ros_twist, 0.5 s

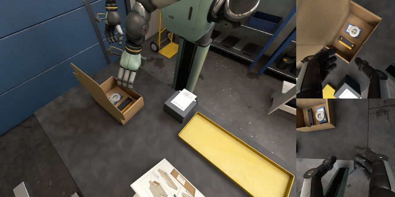R 426 -221 196, 25 18 -95, 5 -98 -17, 47, tips 0 -33 144, 23 31 146, 0 32 147, -23 31 146. L 583 66 196, 28 -11 -95, -83 -52 -18, 47, tips 0 33 145, 23 -31 147, 0 -31 147, -23 -31 146. Base. Camera 796 423 632, -38 -42 -82, -69 72 -5

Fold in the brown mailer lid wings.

right_twist: {linear: {x: -0.002, y: -0.001, z: 0.001}, angular: {x: 0.00, y: 0.00, z: 0.00}}
right_gripper: {position: 0.047}
right_thumb: {thumb_x: 0.000, thumb_y: 0.000, thumb_z: 0.000}
right_index: {index_x: 0.000, index_y: 0.000, index_z: 0.000}
right_middle: {middle_x: 0.000, middle_y: 0.000, middle_z: 0.000}
right_ring: {ring_x: 0.000, ring_y: 0.000, ring_z: 0.000}
left_twist: {linear: {x: -0.001, y: 0.000, z: 0.001}, angular: {x: 0.00, y: 0.00, z: 0.00}}
left_gripper: {position: 0.047}
left_thumb: {thumb_x: 0.000, thumb_y: 0.000, thumb_z: 0.000}
left_index: {index_x: 0.000, index_y: 0.000, index_z: 0.000}
left_middle: {middle_x: 0.000, middle_y: 0.000, middle_z: 0.000}
left_ring: {ring_x: 0.000, ring_y: 0.000, ring_z: 0.000}
cmd_vel: {linear: {x: 0.041, y: -0.006}, angular: {z: 0.146}}
